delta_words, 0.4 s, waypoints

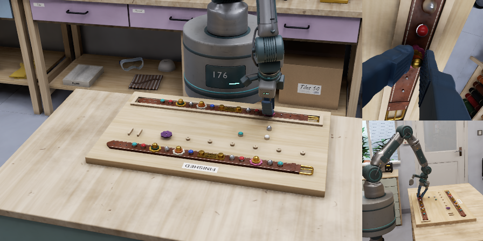R 254 834 1458, 9 95 31, 25 -33 91, 14. Camera 888, -2 51 86, 100 3 0

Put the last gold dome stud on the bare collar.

R down 3 close 2
